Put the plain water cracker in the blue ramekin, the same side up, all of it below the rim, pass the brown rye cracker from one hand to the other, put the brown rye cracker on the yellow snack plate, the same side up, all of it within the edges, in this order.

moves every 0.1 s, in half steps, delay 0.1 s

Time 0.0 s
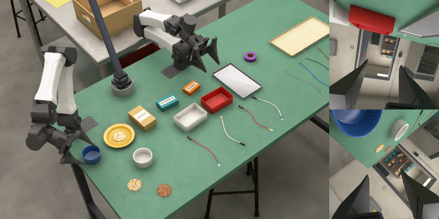C548 R415817481583544466555447565075 L535817590560529426577504564075

hold
R510502508499500506500
R528506521497500512500
R550508535497502522500
R567512550495504532500
R571510559492504535500
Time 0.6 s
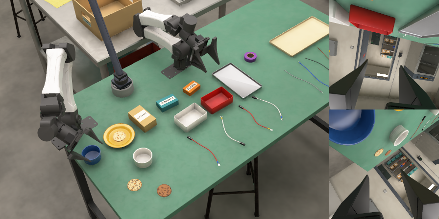C548 R421818486578552465560454565075 L535817590560529426577504564075

R567512566492504535500
R552516573494506536500
R534520589494504538492
R507522598493504533500
R486524599494504529500
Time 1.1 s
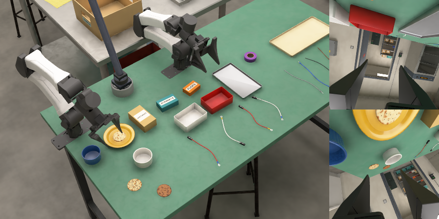C548 R434822505557572460572479566067 L535817590560529426577504564075

R470526598494504525500
R461526596494502525500
R461522584493502521500
R468516569495502515500
R478512546496502509500
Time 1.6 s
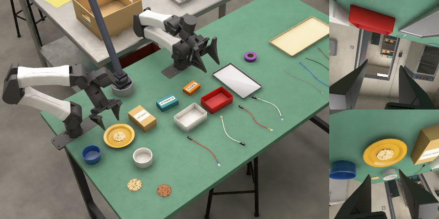C548 R427828528541580456576497565067 L535817590560529426577504564075

hold
R497500505
hold
hold
R512512490500502502500
R532532476
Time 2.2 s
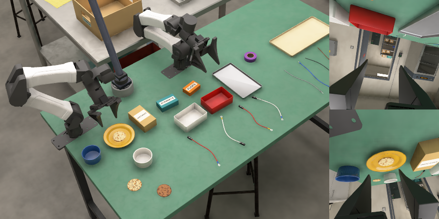C548 R425829532538581455576500565067 L535817590560529426577504564075

R543550462502500502500
R540560458
R528554465
R513544480
R502528492
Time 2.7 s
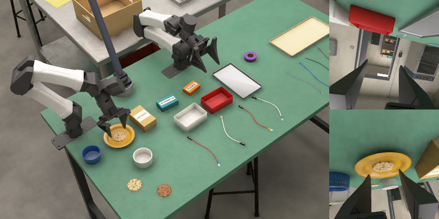C548 R434841525537582455577500564067 L535817590560529426577504564075

hold
R498506500502500502497
hold
R500506500502500502497
hold
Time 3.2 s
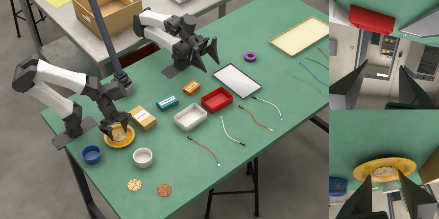C548 R434843524537582456576501564064 L535817590560529426577504564075

R498506502500500500497
hold
R498506502502500500497
hold
R497506503502500502497
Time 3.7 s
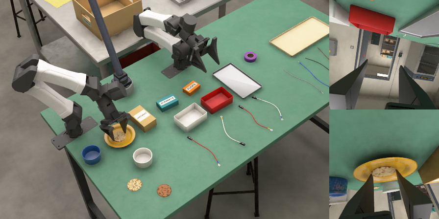C548 R434843524537581455576501565055 L535817590560529426577504564075

hold
R496506501
hold
hold
R494480501
R491452496
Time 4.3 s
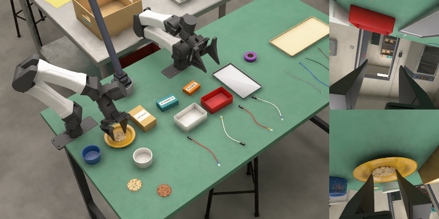C548 R434843524537581455577501564054 L535817590560529426577504564075

R488420489500506500500
R484408480500514498500
R475430472500526500500
R467464466500536500500
R462488467500540502500
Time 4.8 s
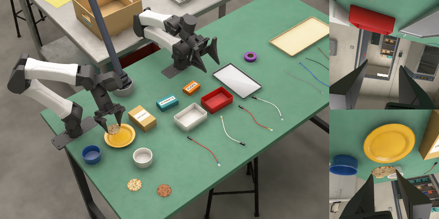C548 R429826519531582451584501555054 L535817590560529426577504564075

R463494465498540500500
R467494464498540498500
R467496464498542498500
R465500464500542500500
R465500464500542500500
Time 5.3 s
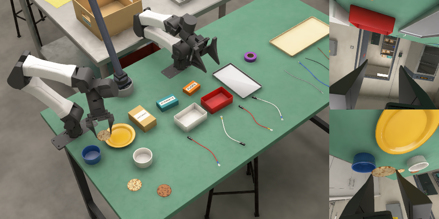C548 R420826511512582443597502523054 L535817590560529426577504564075

R465500464498542500500
R465500466498540502500
R465498466500542502500
R466498468500540500500
R472498471498534500500
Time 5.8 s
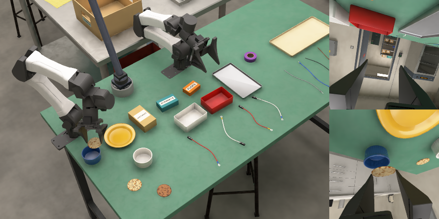C548 R412826502491581443599502487054 L535817590560529426577504564075

R478500479498526500500
R487500487500516500500
R495498493
hold
hold
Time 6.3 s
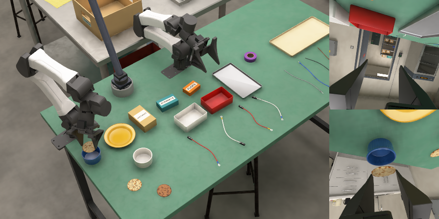C548 R408826499482581444596502472054 L535817590560529426577504564075

R502522500
R502546502
R497556505502502500500
R499546504
R502534502
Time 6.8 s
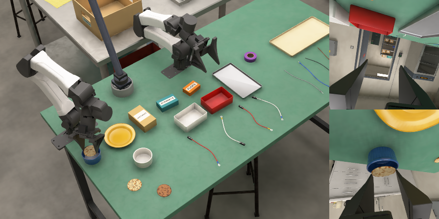C548 R408834500482581445596502472054 L535817590560529426577504564075

R500526502500500500503
R498518502
R500510502
R497510505502498500500
hold
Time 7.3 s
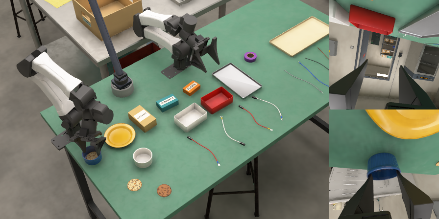C548 R408837499482581444596501472057 L535817590560529426577504564075

hold
R498482508503500503494
R503454507503498503500
R518428494502490500500
R535424479502480498500
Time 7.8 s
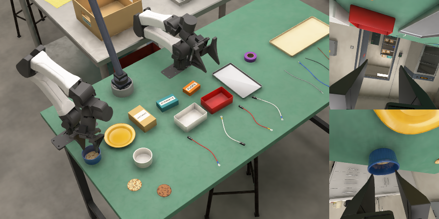C548 R408832500482581445596503473051 L535817590560529426577504564075

R552446468505470497500
R564474461506464499500
R569494458506460499500
R571500458506458499517
R571500458505458497500
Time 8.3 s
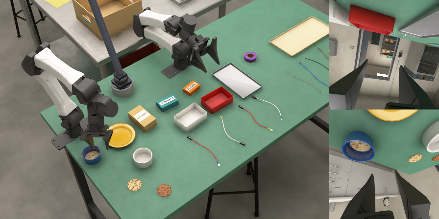C548 R422823492498584446600502500051 L535817590560529426577504564075

R573500459505458497500
R573502459504458499500
R575504459504458499500
R575506459504460499500
R573506457504460499500
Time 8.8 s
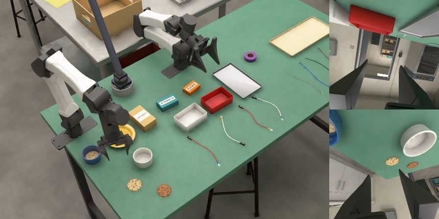C548 R439824482518586453593500536068 L535817590560529426577504564075

R575506455502460498500
R577506456503458497500
R577508456501458496500
R578512452498458498500
R583518451495460497500
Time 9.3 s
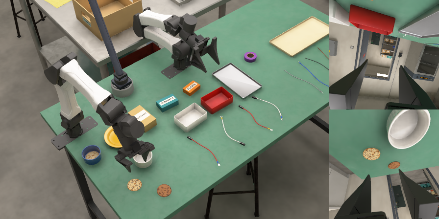C548 R458825471534587464575498566068 L535817590560529426577504564075

R580522454493462494500
R570522460493466494500
R558520470495472495500
R535512479497484497500
hold
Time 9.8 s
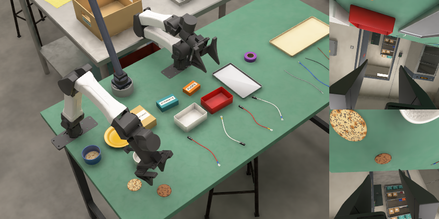C548 R475830462547583471554499584068 L535817590560529426577504564075

hold
hold
R514530491498500500500
R526558485496500501500
R526576485496500501500
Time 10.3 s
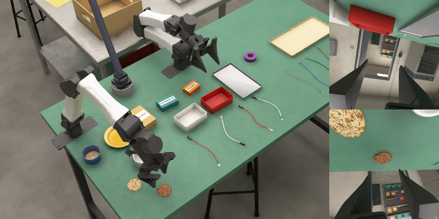C548 R477833461548583470553500585068 L535817590560529426577504564075

R518572494
R509554498
R504538501
R502522502
R502522502500500502497
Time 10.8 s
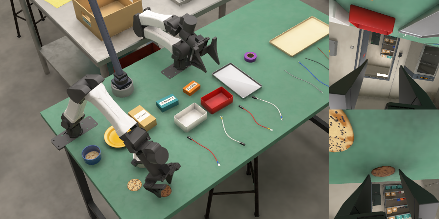C548 R480844459547582469553502585068 L535817590560529426577504564075

hold
R500522500500500502497
hold
R500522502500500502497
hold
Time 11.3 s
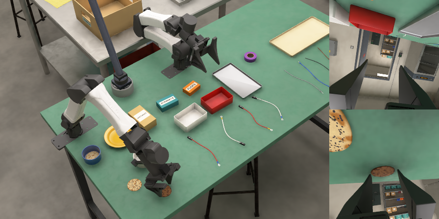C548 R481844459548582469552501585058 L535817590560529426577504564075

R498522502500500502497
hold
R495522503501500504497
hold
hold
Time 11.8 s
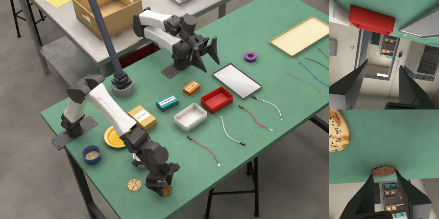C548 R481844459549581469553501585054 L535817590560529426577504564075

R495522503501500504497
hold
hold
hold
R493522503501500506511
hold
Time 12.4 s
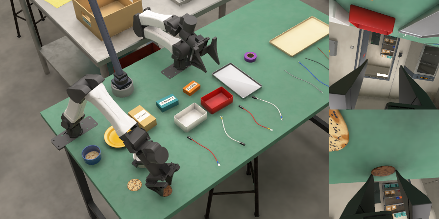C548 R481844459549581468552501585053 L535817590560529426577504564075

hold
R494522507
hold
hold
R494522507503500505497
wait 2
R494522507503500505497
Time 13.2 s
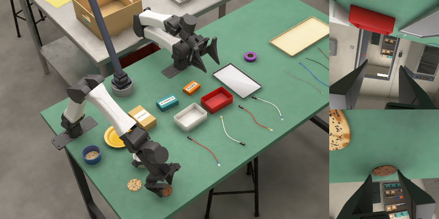C548 R481844458549581468553502585061 L535817590560529426577504564075

hold
R493522505503500505497
hold
R496522509503500505497
hold
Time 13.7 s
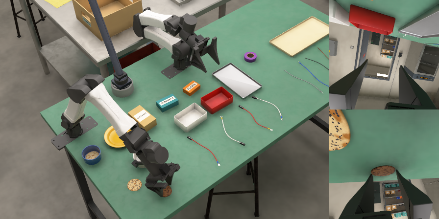C548 R481844458549581468553502585055 L535817590560529426577504564075

hold
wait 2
R492498508505500503500 L483490486500508500500
R491470514507498504500 L463480471498518498500
R492432525510496500500 L445470453497528497500
R496398528511498496500 L434466445497532497500
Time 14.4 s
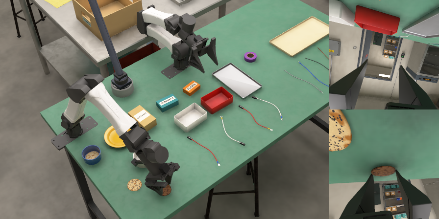C548 R480843460548583470552501585053 L532816587555529422581504559075

R498384545514496491500 L426466435497534497500
R493394560517496487500 L426470435495536497500
R487424585523496487500 L428478435495536497500
R483450605527494488500 L426482437495536497500
R477468614529494488500 L424486436495536497500
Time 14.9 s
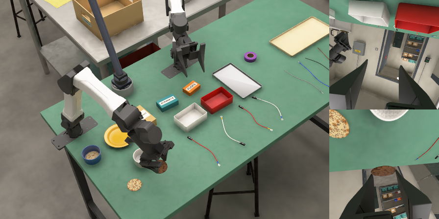C548 R478821472554583483549485586053 L514810572529526408595503531075

R474474617529494488500 L424490436493536496492
R474476617527494488500 L424494436493536496500
R474478619529492488500 L422498438494536499500
R475482622529492488500 L419500439497538497500
R479484616527494488500 L421498440497540497500
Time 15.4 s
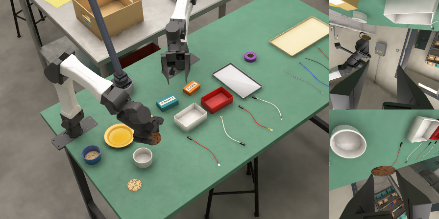C548 R473814500563578506541460582053 L495807557500521402600503501067

R480486600523496491500 L422498436497540497500
R486486575518496494500 L424500436494536499500
R493490541511498496500 L435502434494528499500
L447506435496522499500
R499498506 L462506440
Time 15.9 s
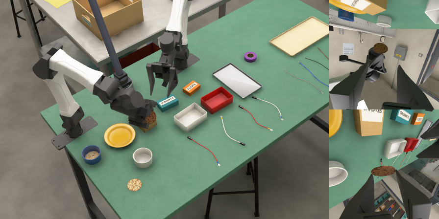C548 R469811521567571522535444575053 L477808542472518406596501471067

L474506449
L486504468
L493502484
hold
hold
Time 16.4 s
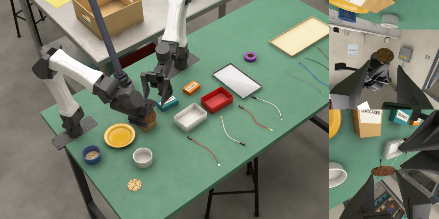C548 R469810522567570522535443575053 L471810532467518407594500467067

L493502484497498505500
L488510469494494511500
L485516456495494511500
L484512453496494509500
L487504458
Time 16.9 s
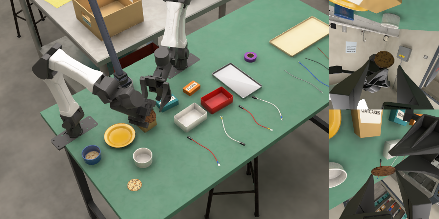C548 R469811522567570522535443575053 L469812526469514406595505470067

L489500467
L494500480
hold
hold
L498498498
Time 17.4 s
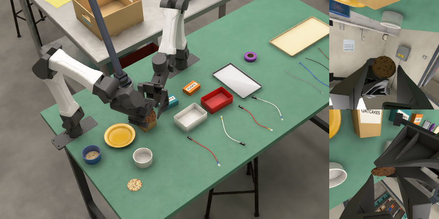C548 R469811522567570522535443575053 L468813521470513405595506471067

L498498498500500500497
L497498497500500500496
hold
L500500498500500500497
hold
L496500499500502500497
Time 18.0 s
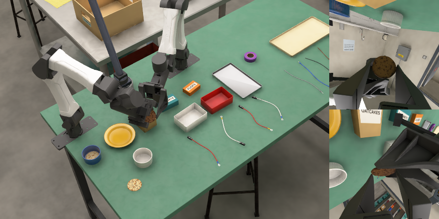C548 R469811522567570522535443575053 L468813521471513405596506471060

hold
L496500499500500500497
hold
L498500500500502500497
hold
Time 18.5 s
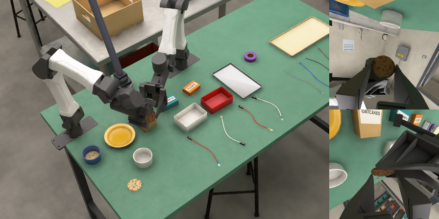C548 R469811522567571522535443574053 L468813521471513405596506471054

hold
hold
hold
R502498502500500498509
hold
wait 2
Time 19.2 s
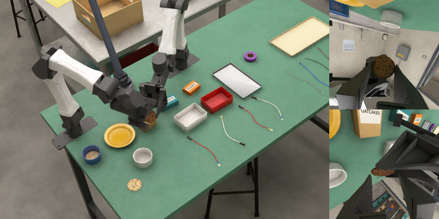C548 R469811522568570522535443574062 L468813521471513405596506471054

R493486496
R483464484
R468446466494500499500
R457438443488500499500
R446452429478502499500 L486504499504500501500
R443478424470504497500 L469508499513496499500
